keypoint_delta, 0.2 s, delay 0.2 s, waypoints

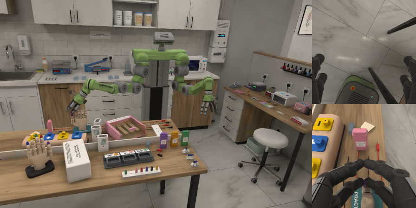R -601 658 1404, -60 77 -19, -30 1 95, 0, tips 19 -6 146, 18 7 146, -18 8 147, -18 -8 147. L 468 695 1572, 9 96 -25, -75 -10 -66, 126, tips 18 74 147, 18 -74 147, -18 -74 147, -18 74 147. Base. Camera 836, 2 38 93, 100 -5 0

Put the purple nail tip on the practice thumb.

R499500501505501490499501506t500493501i500507500m500505499r500495499 L501500499498500502498500502 B500500500
